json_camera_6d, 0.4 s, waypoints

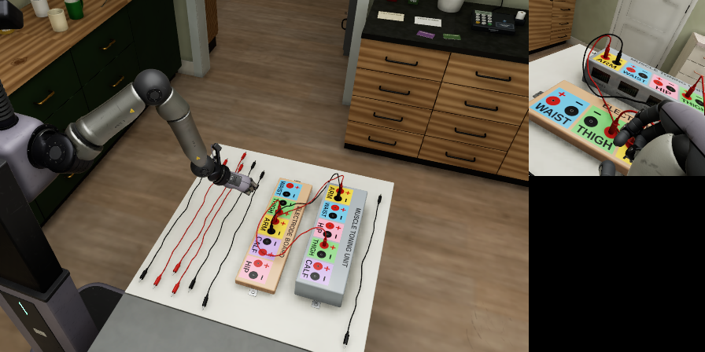R -58 35 1492, 17 31 93, 94 23 -24, 10, tips 14 23 91, 14 55 92, 6 36 62, -8 34 55. Base. Camera 1185, 1 -72 -69
{"arm": {"position": [-0.058, 0.035, 1.492], "rotation": [0.288, -0.922, 0.258, 0.943, 0.227, -0.244], "gripper": 0.010, "thumb": [0.014, 0.023, 0.091], "index": [0.014, 0.055, 0.092], "middle": [0.006, 0.036, 0.062], "ring": [-0.008, 0.034, 0.055]}, "base": [0.000, 0.000, 0.000]}

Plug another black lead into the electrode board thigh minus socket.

{"arm": {"position": [-0.020, -0.017, 1.631], "rotation": [0.279, -0.920, 0.274, 0.949, 0.220, -0.226], "gripper": 0.010, "thumb": [0.014, 0.023, 0.091], "index": [0.014, 0.055, 0.092], "middle": [0.006, 0.036, 0.062], "ring": [-0.008, 0.034, 0.055]}, "base": [0.000, 0.000, 0.000]}
